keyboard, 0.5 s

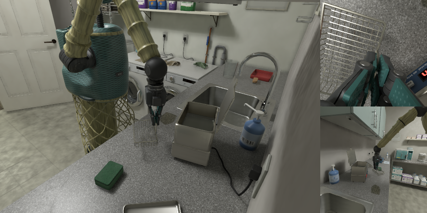R -9 445 652, 0 100 -1, 99 0 16, 5. Camera 572, 2 50 86, 100 -3 0

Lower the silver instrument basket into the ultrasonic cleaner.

> a6 r94 w7 q28 x5
